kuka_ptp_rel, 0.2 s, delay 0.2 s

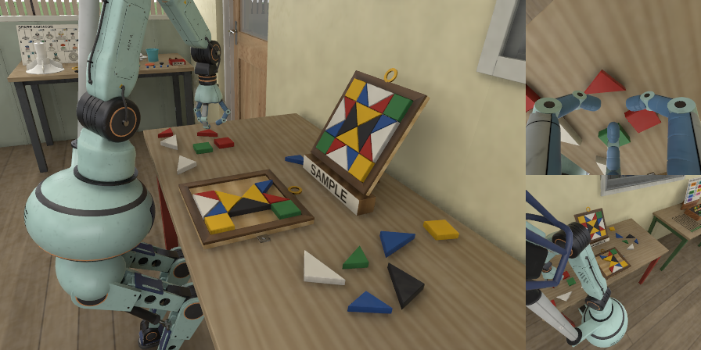R joints -33 3 127 -10 40 102, 283 186 867, 1 -1 -100, 48 -88 1, 39, tips 0 -27 133, 24 14 133, -24 14 133. Torso joints 155. Base. Camera -36 -1009 1323, 36 81 -47, 92 -39 2

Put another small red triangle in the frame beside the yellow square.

PTP_REL {A1 -0.44, A2 0.31, A3 -0.05, A4 -0.40, A5 -0.43, A6 0.26}
GRIP(38.9)
